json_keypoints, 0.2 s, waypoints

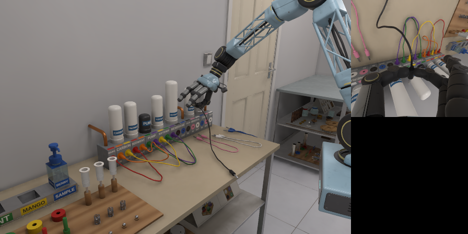R 739 -184 1034, 37 39 -84, 21 85 48, 7, tips 0 -12 157, 30 94 177, 0 19 158, -30 94 176. Base. Camera 244 987 1415, 43 -84 -33, -89 -46 0
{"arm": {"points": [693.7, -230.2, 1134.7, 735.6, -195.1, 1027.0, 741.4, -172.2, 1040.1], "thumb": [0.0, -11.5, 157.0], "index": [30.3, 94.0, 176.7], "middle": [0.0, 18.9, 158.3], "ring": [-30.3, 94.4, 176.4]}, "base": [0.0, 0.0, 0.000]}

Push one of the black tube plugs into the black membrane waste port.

{"arm": {"points": [698.8, -249.3, 1069.9, 743.7, -199.5, 969.9, 747.7, -183.4, 981.8], "thumb": [0.0, 9.5, 141.0], "index": [30.3, 93.9, 176.8], "middle": [0.0, -15.1, 134.3], "ring": [-30.3, 94.0, 175.9]}}
